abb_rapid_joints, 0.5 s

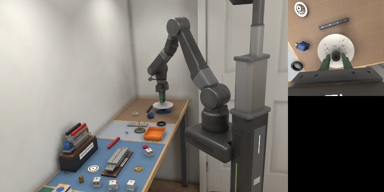R joints -7 42 90 0 49 156, 553 -5 84, 0 -1 -100, 52 -86 0, 37. Torso joints 429. Camera -888 990 688, 82 -48 -31, -53 -85 -7
MoveAbsJ [-7.2,41.9,89.5,-0.4,48.6,156.3], vmax, fine, tool0;
g_MoveTo 36.7;
Set_torso [429.1];

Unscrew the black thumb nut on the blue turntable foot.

MoveAbsJ [-7.1,41.9,89.5,-0.3,48.5,156.2], vmax, fine, tool0;
g_MoveTo 0.0;
